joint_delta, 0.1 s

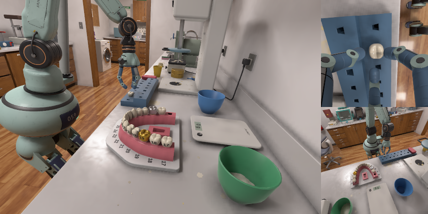R joints -14 3 128 -17 39 -118, 346 50 80, 8 -13 -99, -82 56 -14, 34, tips 0 -25 146, 21 12 147, -22 12 147. Torso joints 244. Base. Camera 557 -659 326, -8 90 -43, 99 12 7

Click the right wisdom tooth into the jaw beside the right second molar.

R501521511487468516499t500500500i500500499m500500499
